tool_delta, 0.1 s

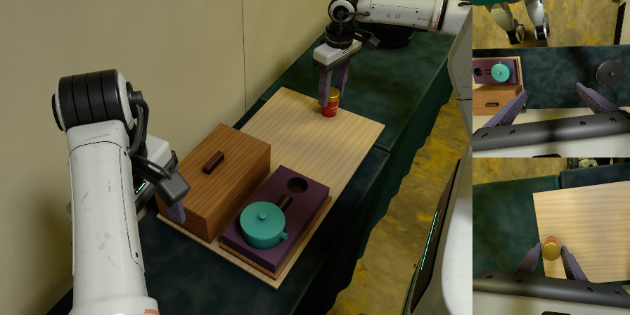R 222 748 918, 0 100 0, -76 0 -65, 51. L -141 517 314, 0 100 0, -47 0 -88, 128. Base. Camera 814, -3 73 68, 100 4 0

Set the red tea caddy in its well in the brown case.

R500500500500500500482 L500500500 B500500500
